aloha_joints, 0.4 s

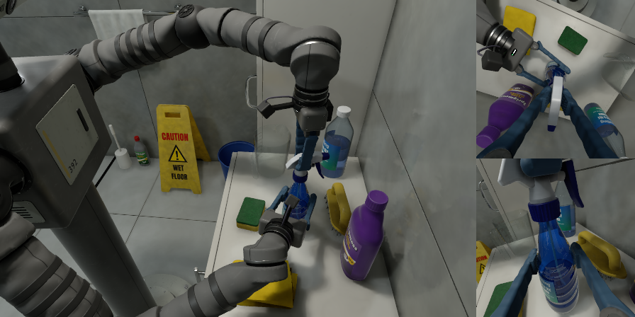R joints 27 19 -20 94 -119 67 -67, 627 -24 114, 41 88 -25, 91 -42 1, 57. L joints 110 -1 -107 51 -98 109 -162, 624 -31 246, -1 0 -100, -7 100 0, 14. Camera 498 -550 711, -3 76 -65, 100 0 -5
[1.922, -0.024, -1.872, 0.886, -1.713, 1.906, -2.834, 0.12, 0.479, 0.326, -0.347, 1.649, -2.073, 1.162, -1.166, 0.46]

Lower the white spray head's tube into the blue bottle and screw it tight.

[1.919, -0.024, -1.876, 0.891, -1.719, 1.900, -2.830, 0.00, 0.484, 0.328, -0.349, 1.641, -2.062, 1.169, -1.179, 0.68]
